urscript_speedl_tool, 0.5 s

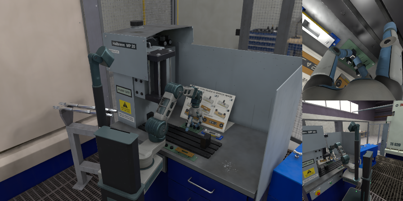R 305 981 1662, -1 100 0, -75 -1 66, 11, tips 0 -15 156, 111 0 149, 0 15 156, -111 0 148. Base. Camera 1034, -2 42 91, 100 4 0

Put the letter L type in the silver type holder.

speedl(in_tool([0.172, -0.004, -0.018, 0.00, 0.00, 0.00]), a=5)
rq_move(255)
set_thumb([0.000, 0.000, 0.000])
set_index([-0.015, 0.000, 0.007])
set_middle([0.000, 0.000, 0.000])
set_ring([0.015, 0.000, 0.007])
set_base([0.000, 0.000, 0.000])
